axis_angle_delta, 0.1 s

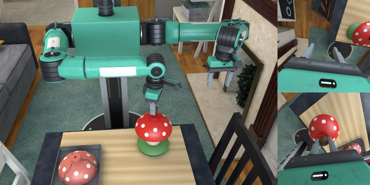R 501 196 228, -1 0 -100, 94 -35 0, 31. L 448 467 302, 1 0 -100, 1 -100 0, 66. Base. Camera 1269 92 908, -79 4 -61, 6 100 -1

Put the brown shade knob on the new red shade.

right position: 0.0 0.0 -0.2; rotation: -0.03 0.06 1.00 0.9; gripper: 0.0
left position: 0.0 0.0 0.0; rotation: 1.00 0.01 -0.03 0.1
base: 0.0 0.0 0.0
